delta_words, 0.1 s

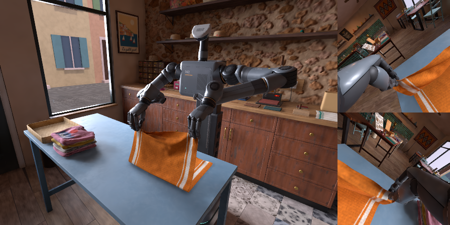R -159 355 851, -7 99 -12, -61 -13 -78, 0, tips 17 36 124, 24 50 125, 6 52 126, -13 47 121. L 111 309 682, -10 99 -10, 62 15 77, 0, tips 15 -39 124, 24 -48 124, 6 -49 125, -13 -47 121. Base. Camera 562, 1 30 95, 100 -2 0

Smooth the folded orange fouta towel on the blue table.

R right 12 down 17 away 17 tipnear 2 tipleft 1t505538481i498477489m500486492r499501500 L right 15 down 21 away 18 tipnear 1 tipleft 1t507464481i498520489m500512494r500500500 B500500500
